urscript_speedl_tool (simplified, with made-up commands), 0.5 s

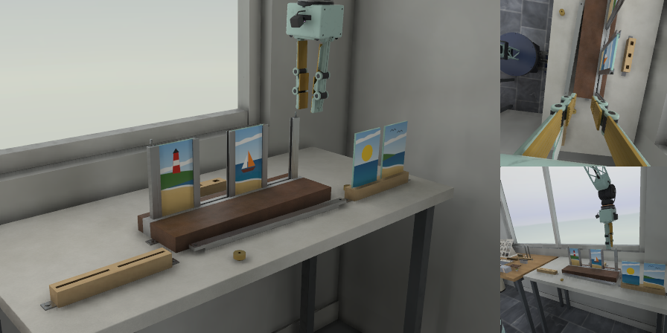R 154 296 1468, -2 100 1, -65 -2 76, 40. Base. Camera 567, 0 31 95, 100 -1 0

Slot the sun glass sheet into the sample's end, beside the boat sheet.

speedl(in_tool([-0.232, -0.120, 0.020, 0.02, 0.00, 0.00]), a=5)
rq_move(197)
set_base([0.000, 0.000, 0.000])
